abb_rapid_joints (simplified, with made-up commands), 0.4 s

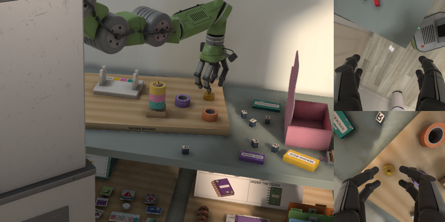R joints 78 44 25 24 37 -113 -144, 202 -781 902, 0 0 -100, -22 98 0, 45, tips 18 -31 147, 18 30 147, -18 30 147, -18 -30 146. L joints -24 3 71 41 132 139 131, 527 -25 986, 5 -12 -99, -93 35 -9, 126, tips 18 74 147, 18 -74 147, -18 -74 147, -18 74 147. Torso joints 738. Base. Camera -1071 347 1707, 70 -53 -48, -57 -82 6
T_ROB_R: MoveAbsJ [78.3,44.2,24.8,23.7,37.1,-113.1,-143.8], v10, fine, tool0;
T_ROB_R: g_MoveTo 44.7;
T_ROB_R: Set_thumb [18.2,-30.6,146.5];
T_ROB_R: Set_index [18.4,30.2,146.5];
T_ROB_R: Set_middle [-18.4,29.9,146.7];
T_ROB_R: Set_ring [-18.4,-29.8,146.4];
T_ROB_L: MoveAbsJ [-23.6,2.6,70.7,41.2,132.2,139.4,131.4], v10, fine, tool0;
T_ROB_L: g_MoveTo 126.1;
T_ROB_L: Set_thumb [18.4,74.0,146.6];
T_ROB_L: Set_index [18.4,-74.1,146.5];
T_ROB_L: Set_middle [-18.4,-74.1,146.5];
T_ROB_L: Set_ring [-18.4,74.1,146.5];
Set_torso [738.1];
Set_base [0.0,0.0,0.0];

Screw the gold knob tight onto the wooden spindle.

T_ROB_R: MoveAbsJ [78.3,46.0,19.6,23.5,34.4,-107.9,-146.5], v80, fine, tool0;
T_ROB_R: g_MoveTo 34.2;
T_ROB_R: Set_thumb [18.1,-24.4,146.5];
T_ROB_R: Set_index [18.4,24.2,146.5];
T_ROB_R: Set_middle [-18.4,23.8,146.7];
T_ROB_R: Set_ring [-18.4,-24.8,146.4];
Set_base [0.0,-0.1,0.0];
